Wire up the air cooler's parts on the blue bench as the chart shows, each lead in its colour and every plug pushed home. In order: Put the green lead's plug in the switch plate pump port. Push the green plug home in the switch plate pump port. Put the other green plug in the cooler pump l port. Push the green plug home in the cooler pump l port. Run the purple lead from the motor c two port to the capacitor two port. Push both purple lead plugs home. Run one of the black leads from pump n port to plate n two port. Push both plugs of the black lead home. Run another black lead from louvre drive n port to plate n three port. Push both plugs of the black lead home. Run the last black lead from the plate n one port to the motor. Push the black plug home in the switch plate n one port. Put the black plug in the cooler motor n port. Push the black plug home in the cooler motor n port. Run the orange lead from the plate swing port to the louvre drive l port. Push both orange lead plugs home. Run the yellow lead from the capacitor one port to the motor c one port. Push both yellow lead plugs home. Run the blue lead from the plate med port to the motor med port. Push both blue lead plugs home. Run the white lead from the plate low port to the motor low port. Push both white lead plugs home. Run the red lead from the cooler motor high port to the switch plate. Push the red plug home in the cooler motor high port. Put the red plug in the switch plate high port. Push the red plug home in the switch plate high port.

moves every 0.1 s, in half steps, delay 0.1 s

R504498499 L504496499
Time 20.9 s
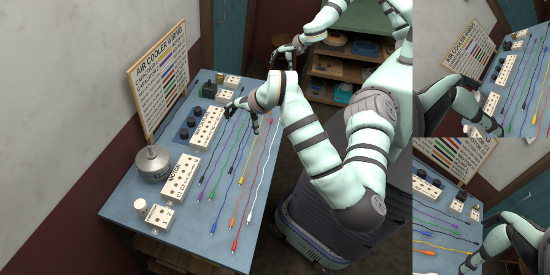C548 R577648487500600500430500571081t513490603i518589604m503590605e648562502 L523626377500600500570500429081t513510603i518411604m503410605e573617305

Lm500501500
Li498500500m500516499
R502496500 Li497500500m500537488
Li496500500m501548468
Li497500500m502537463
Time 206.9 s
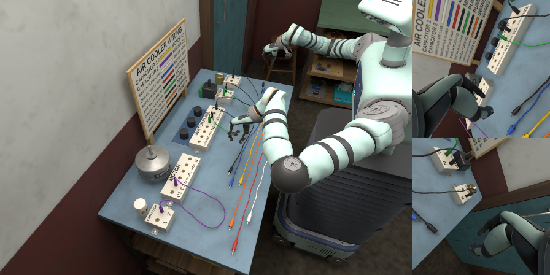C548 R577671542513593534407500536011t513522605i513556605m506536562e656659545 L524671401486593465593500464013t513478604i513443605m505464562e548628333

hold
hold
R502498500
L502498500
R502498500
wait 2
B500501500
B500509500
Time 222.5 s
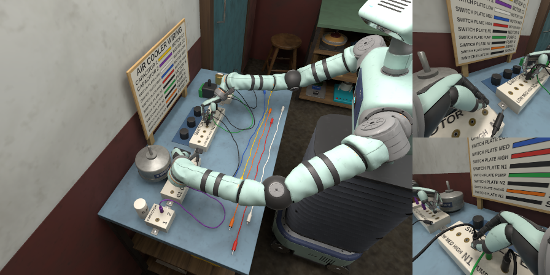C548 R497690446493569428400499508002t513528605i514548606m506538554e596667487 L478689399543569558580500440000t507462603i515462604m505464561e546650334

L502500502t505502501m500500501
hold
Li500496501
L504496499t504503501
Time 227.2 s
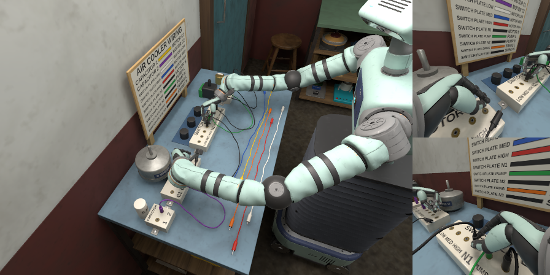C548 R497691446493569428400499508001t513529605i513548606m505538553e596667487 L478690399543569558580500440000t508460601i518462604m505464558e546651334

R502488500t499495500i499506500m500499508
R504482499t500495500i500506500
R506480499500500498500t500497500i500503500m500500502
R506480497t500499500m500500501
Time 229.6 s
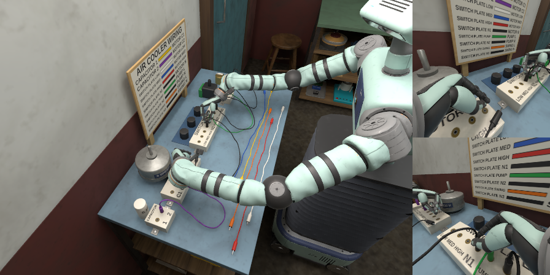C548 R496689446493569428400499508000t515532605i514546605m505537557e595666486 L478690399543569558580500440000t508460601i518461604m505464558e545651335

Rm500500497
hold
L500498502t502501501i500498501
Rm500501498 Lt502502501m500500501
hold
Lt502502501i500498501m500500502
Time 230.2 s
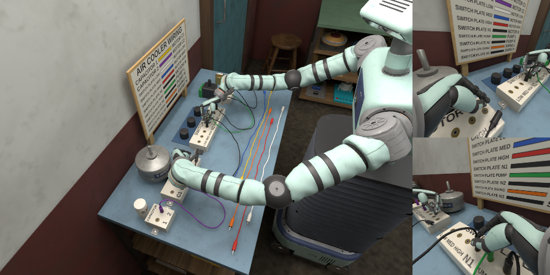C548 R496689446493569428400499508000t516532605i514546605m505538553e595666486 L478690399543569558580500440000t508461602i518460605m505464559e545651335

Lm500500502
hold
Lt502500500i500501500
Rt499510497i501491497 Li500501500m500500499
R504510501t499504499i500496499 L502490502t502503501i500498501m500500499
R504508501t500499500i500501500 L502478502t502511501i499489502m500500501
R504504499t500499500i500501500 L499464496t501518501i498482502m500500503
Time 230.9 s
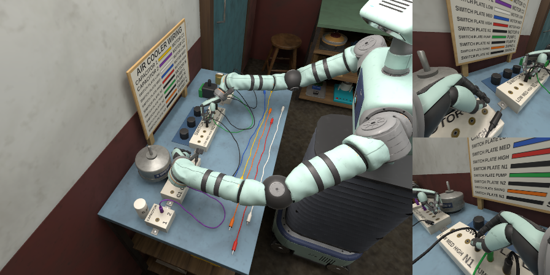C548 R496689446493569428400499508000t516531605i514546605m505538553e595666486 L478688399543570558580500440000t508463603i517459605m505464559e545650334

R504498499t500498500i500502500 L495454487t502517501i498482502
R507488503t499498500i499503500 L490450467i498488500
R507478507t499496500i499505500m500500501 L481452445t501505500
R511464512502500500500t498493500i499510500m500500502 L476456429t501501500i499499499
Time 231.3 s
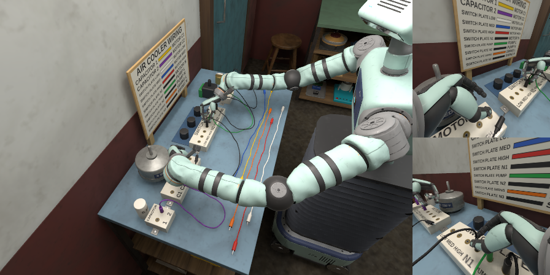C548 R496687446494569428400500508003t516528605i514549605m505538553e595666487 L475679392543569558580500440013t510479604i515442607m505464562e545645331

R513452516506500499500i499508500m500499506 L472462420i499500499
R513448514512500498500t498496500i499505500m500499504 L473466422t501500501
R511450506518500499500m500499506 L479472433i499500500
R511460502518502499500m500500505 L493482463t501499501i499500500
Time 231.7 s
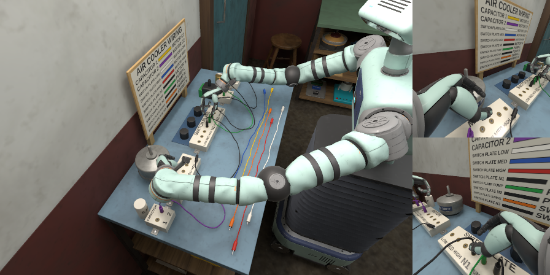C548 R498679449494574433400500509011t514523605i513557605m505537557e595664491 L469673376543569558580500441014t511479604i514443606m505464562e542639334

R507478503 L505492493t502499500i499501499
hold
hold
Li499500500
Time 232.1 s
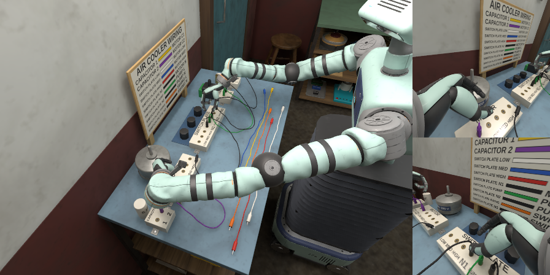C548 R499675449494578438400500510012t513522605i513557605m505537562e594661493 L468672373543569558580500440012t513478604i513444605m505464562e539634341

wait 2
R506492499504500499500 L514492499
R508486498510500498500 L526486499
R509478494520498498500 L543478500e537540415
R513472491528498497500 L557472499
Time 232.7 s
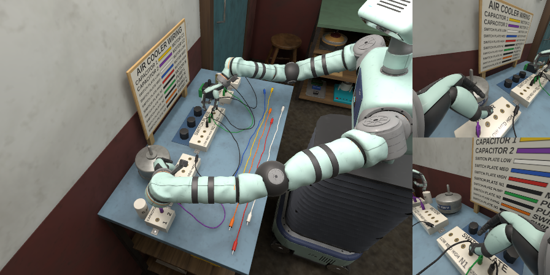C548 R500674449495582442400501509012t513522605i513557605m505537562e593659493 L471670373543570557580499440012t513478604i513443605m505464562e544639328

R515472493534500495500 L559470499
R515474495536502497500 L553472502
R515484495536502497500 L544480504
R517494493536500495500 L536486505
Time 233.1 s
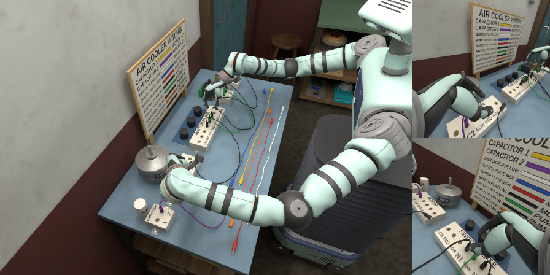C548 R502669448496592462400500510012t513522605i513557605m505537562e590654493 L481665373542570557580500441012t513478604i513443605m505464562e551641316

R518498490538500495500 L530490506
R518500490538500495500 L528490507
R518500488536500495500 L526490507
R518500488536500495500 L526490507
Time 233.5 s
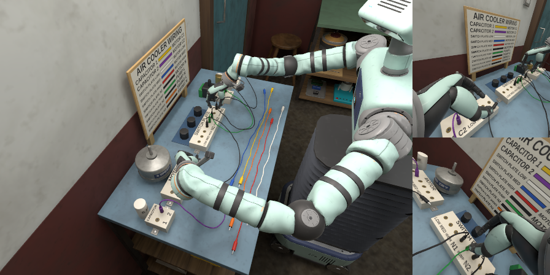C548 R506670447500600493401501510012t513522605i513557605m505537562e587649489 L488663375543570558580500441012t513478604i513443605m505464562e556640309

R519500492536500495500 L528490507
R518500490536500495500 L528490507
R518502490536500495500 L526490507
R518500490534500497500 L526490507
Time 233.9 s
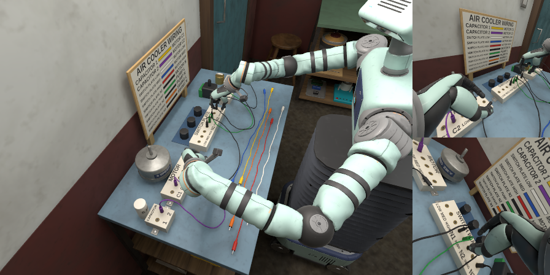C548 R509670446503599517401501510012t513522605i513557605m505537562e585647484 L493662376543570558580500441012t513478604i513443605m505464562e559640306

R515500495526500497500 L520492506
R509500496518500497500 L513494504
R506498499 L509496502
hold
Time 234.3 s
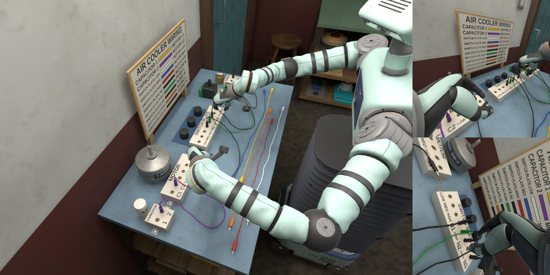C548 R512671444505593537401501511012t513522605i513557605m505537562e583646479 L496661377543570558580500441012t513478604i513443605m505464562e561639303

R504498501500500500500
hold
hold
hold
B500502500
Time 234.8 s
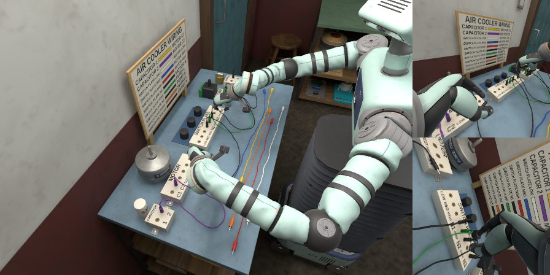C548 R512671444505593537401501511012t513522605i513557605m505537562e583646479 L497661377543569558580500440012t513478604i513443605m505464562e561639303

B501511500
B503524500
B506536500
B507547500
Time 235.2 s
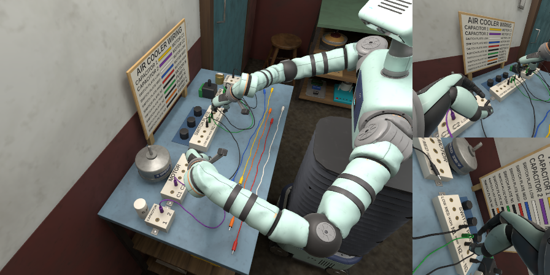C548 R509671439505593537401501511012t513522605i513557605m505537562e581646474 L494660372543570557580500440012t513478604i513443605m505464562e558639299

B508555500
B508559500
B508559500
B508556500
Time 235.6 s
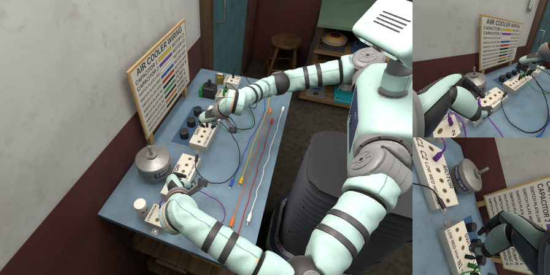C548 R495671413505593537401501511012t513522605i513557605m505537562e566646448 L479661346543569558580500440012t513478604i513443605m505464562e544639273

B507549500
B505539500
B504527501
R507494507 B502513501
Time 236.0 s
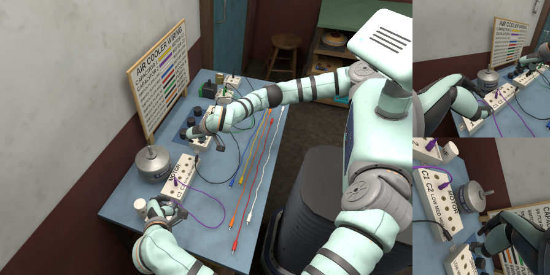C548 R486671398505593537401501511012t513522605i513557605m505537562e559647435 L471662331543569558580500440012t513478604i513443605m505464562e536639259

hold
hold
hold
hold
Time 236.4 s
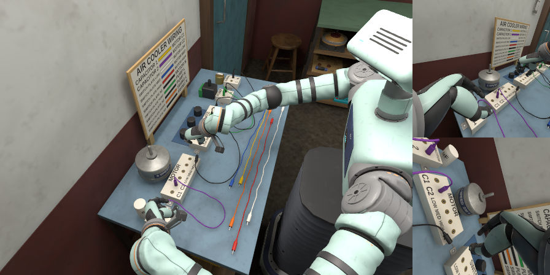C548 R486671398505593537401501511012t513522605i513557605m505537562e557646432 L471661331543570557580500440012t513478604i513443605m505464562e535639256

hold
hold
hold
R505504505
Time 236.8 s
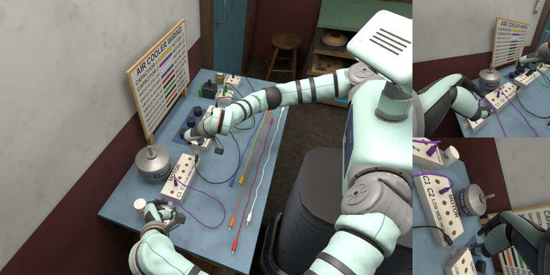C548 R486671397505593537401501510012t513522605i513557605m505537562e557646432 L471661330543569558580500441012t513478604i513443605m505464562e535639256

R505512503
R505524503
R503530506500500502500
R503526506
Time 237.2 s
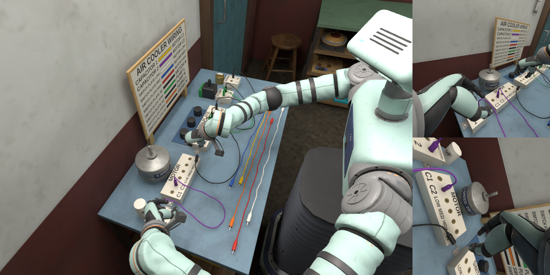C548 R486676398505593537401501511012t513522605i513557605m505537562e558648432 L471661330543569558580500440012t513478604i513443605m505464562e535639256

R505516505
R505506503
hold
R504498499500502500500
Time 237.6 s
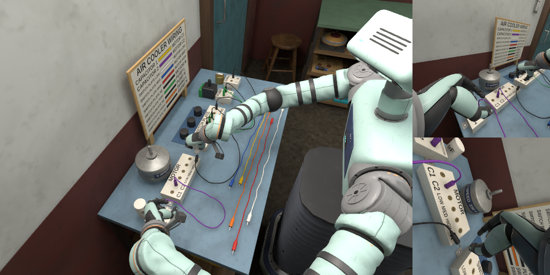C548 R486679399504593537401500510012t513522605i513557605m505537562e559650433 L471661330543569558580500441012t513478604i513443605m505464562e535639256

hold
R502496502
R502498502
R504502499506500501500
R504506497512500500500
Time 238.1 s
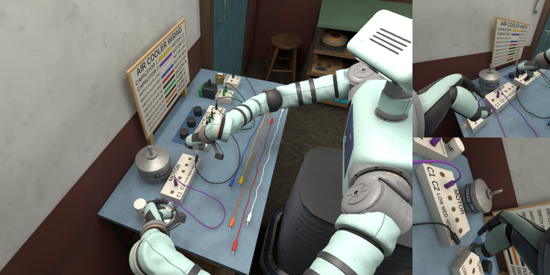C548 R486680399504592538401500511012t513522605i513557605m505537562e559650432 L471661330543569558580500441012t513478604i513443605m505464562e535639256

R503514493520500498500
R502524489528502497500
R502530489532502496500
R502534491532502496500
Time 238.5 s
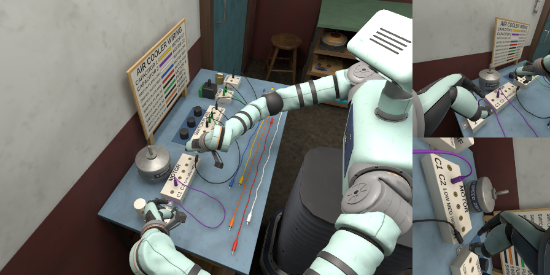C548 R486684397507584554401500512012t513522605i513557605m505537562e558650424 L471661330543570558580500441012t513478604i513443605m505464562e535639256

R503536495528500497500
R504534497524500497500e496490460
R504526499514500499500e497488472
R504518501504500499500e499492484
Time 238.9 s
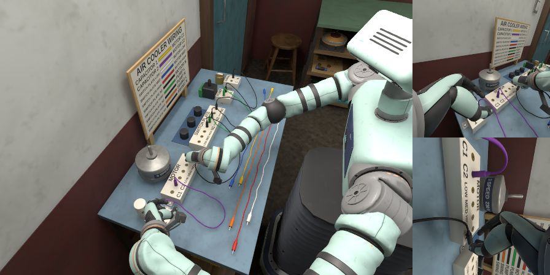C548 R486692397509572569401500513012t513522605i513557605m505537562e557650417 L471661330543570558580500441012t513478604i513443605m505464562e535639256

R505512503e498492492
R502506502e497494494
R502502502e497496494
hold
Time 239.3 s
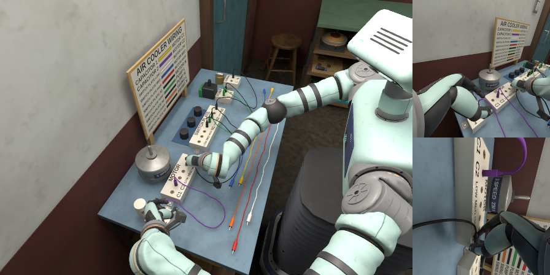C548 R486695397509571570401500513011t513522605i512556605m505537562e557648415 L471661330543569558580500441012t513478604i513443605m505464562e535639256

hold
hold
Rt499506499i500496500
R504500501
R504502501i501496500e497490494
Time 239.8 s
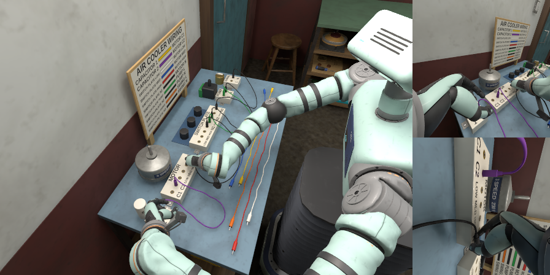C548 R486695397509571570401500513009t513524605i512556605m505537562e557648415 L471661330543569558580500441012t513478604i513443605m505464562e535639257

Rt500504500i501494500e495488495
Ri501494500
Rt500503501i501493500
R505504503t500504500i501491499
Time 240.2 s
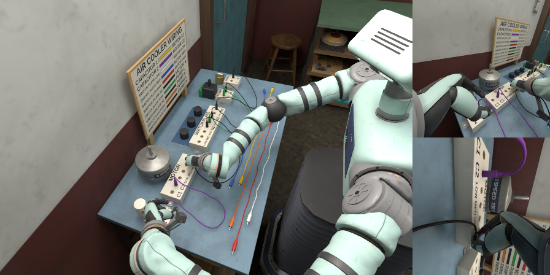C548 R486695396509571570401499513004t513529605i512554607m505537562e556646415 L471661330543569558580500441012t513478604i513443605m505464562e535639257

Rt500499500i501490499
Ri501489498
Rt500501499i502489498
R505502503t501508498i502488496
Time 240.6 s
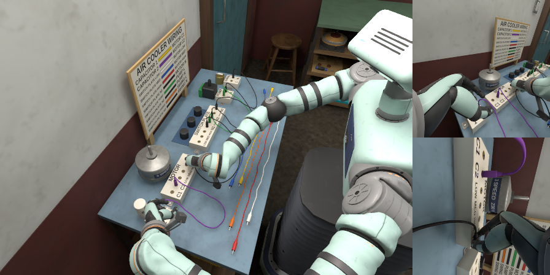C548 R485695396508571570401499513004t513528605i512553607m505537562e556646415 L471661330543569558580500441012t513478604i513443605m505464562e535639257

R507498503t501512497i503485495m500500497e496490499
R507486503t501512497i503485495e493480503
R506472501t501512496i503485494e493480505
R504468501500500500500t501511497i502488496m500500497
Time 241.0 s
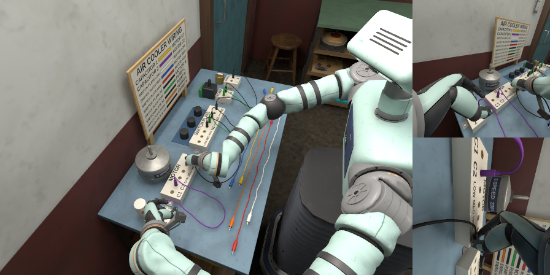C548 R486693397509571570401500513000t513530605i514549606m505537560e556644416 L471661330543569558580500441012t513478604i513443605m505464562e535639257

R504474501t500508498i500492498
R504484501t501508498m500500497
Ri500491497m500500497
hold
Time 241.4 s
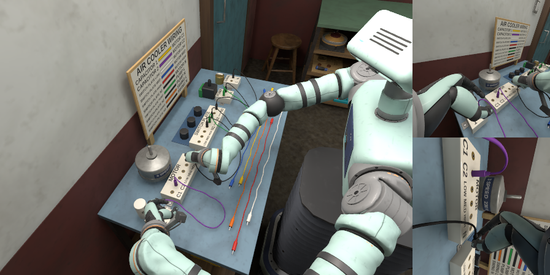C548 R486689397509571570401500513001t512530605i513550607m505537557e555642417 L471661330543569558580500441012t513478604i513443605m505464562e535639256

hold
R506492501494500501500
R510484500488498502500
R512476500478498504500
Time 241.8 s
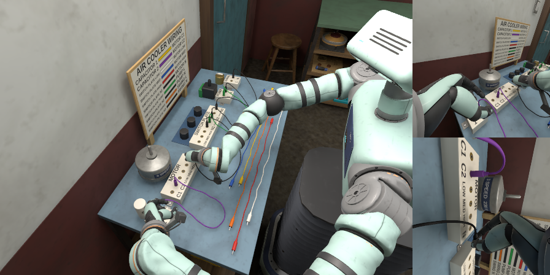C548 R486689396508573568401500513001t513530605i513549606m505537555e555642418 L471661330543569558580500440012t513478604i513443605m505464562e535639256

R516470501471498506500t501509497
R518466500467496508500t501511497i501490497
R518464500465496509500t501512496i502488496m500501499
R516464501465496507500t501513496i502487496m500501498
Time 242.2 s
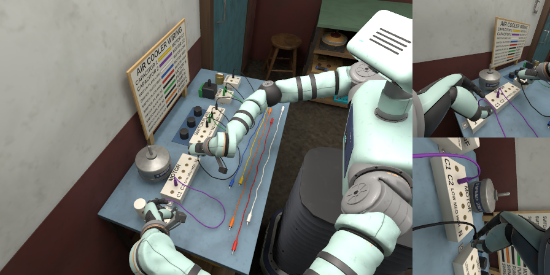C548 R489682395502588547401497510001t513530605i513550606m505537555e556641434 L471661330543569558580500441012t513478604i513443605m505464562e535639256

R513468502465496507500t502514495i503485495e512494553 L502498502
R505474507463496507500t502515494i503484494 L503498506
R500478510463496507500 L502500510
R496482511465496507500 L502500510
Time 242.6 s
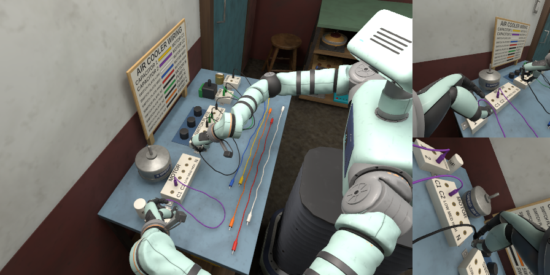C548 R490677396496598521400494508001t513530605i514549606m505538553e559641446 L471662331543569558580500440012t513478604i513443605m505464562e535639257

R494486511465496507500t502513495i501487495 L502500510
R492484512463496507500t502512496i501488496 L502500512
R494486513463496507500t502513496i502487496 L502500512
R494486513463496509500t502515495i503486495 L502500512
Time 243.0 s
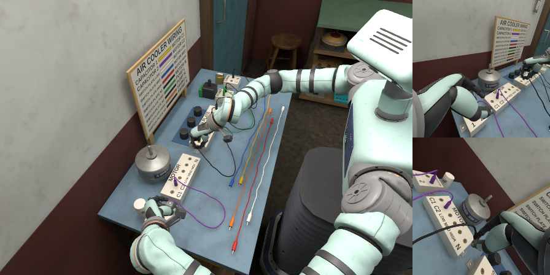C548 R488674397491600497401492507001t513530604i513549606m505538553e563644452 L470662333543569558580500440012t513478604i513443605m505464562e534640258

R492486514465496509500i503485494 L502500510
R492488512465496509500 L502500510
R494488511463496509500i501484494 L502500512
R494488513463496507500 L502500512
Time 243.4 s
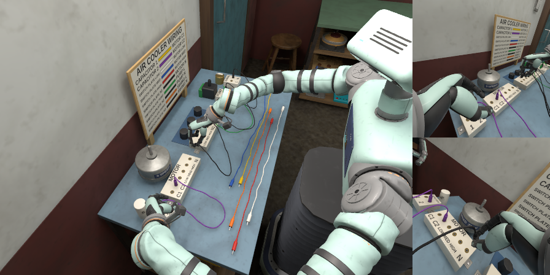C548 R486672398486594470401487506000t513531604i516549606m505538553e569649459 L470663335543569558580500441012t513478604i513443605m505464562e533641259

R492488512463496507500 L502500512
R492488512465496509500 L502500510
R492492512465496509500t503513495i500486495 L500500512
R492502510468498504500t503515495i500485494 L501504524
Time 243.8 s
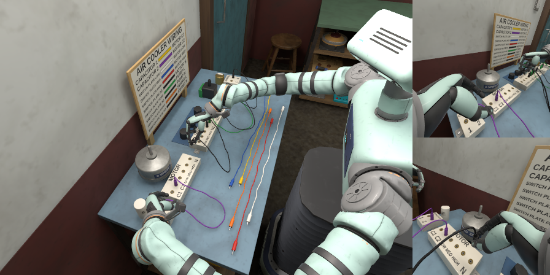C548 R483670400483582445402484507000t513531604i515549606m505538553e574654463 L470664337543569558580500440012t513478604i513443605m505464562e532641260

R492516510473498497500 L499510539
R491534508480498490500t503511496i502489496 L497516556
R489546506487500486500t501508498i501492498 L495518566500502500500
R493546505493500485500m500500501 L495518566
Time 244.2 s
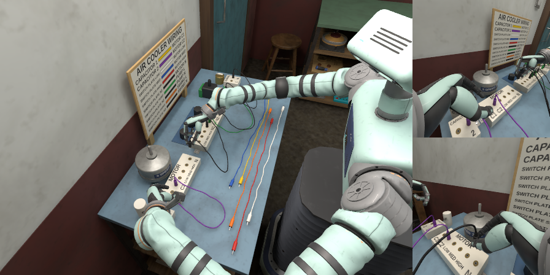C548 R480676401488571430401492509001t514531605i513550606m505538553e576659461 L468668349544569557580500440012t513478604i513443605m505464562e528645268

R497540505495500487500i501491497 L495516558
R500528502496500491500 L499510539
R502514500499500494500 L502504522
R502504500m500499501 L502498510
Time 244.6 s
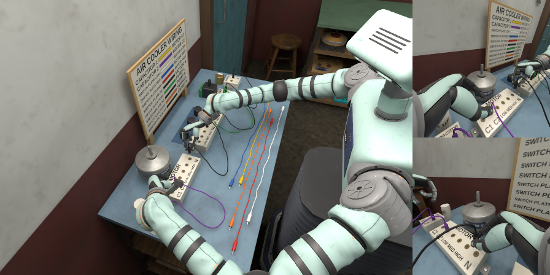C548 R480684402494569428400500508001t514530605i513550606m505538554e575660459 L467671358544569557580500440012t513478604i513443605m505464562e525648274

Ri501492498 L503496504
hold
hold
R504504499
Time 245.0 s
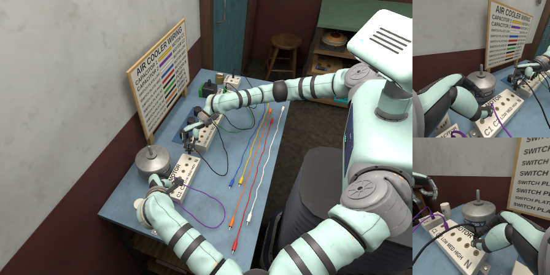C548 R479684402494570428400500508001t514530605i513550606m505537555e575660458 L467671359544569557580500440012t513478604i513443605m505464562e524648274

R504512497
R502514498
R502512498t499508497
R502510498
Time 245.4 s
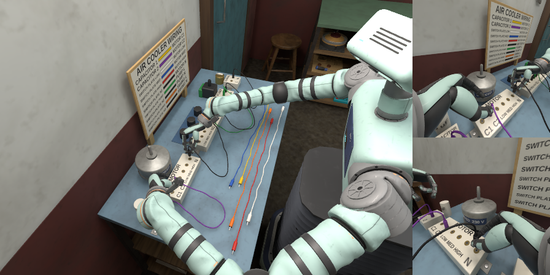C548 R479687401494570428400500508001t514530605i513550606m505537555e575661458 L467671359544569557580500440012t513478604i513443605m505464562e524648274

R502508500
R504506501
R504504501
hold
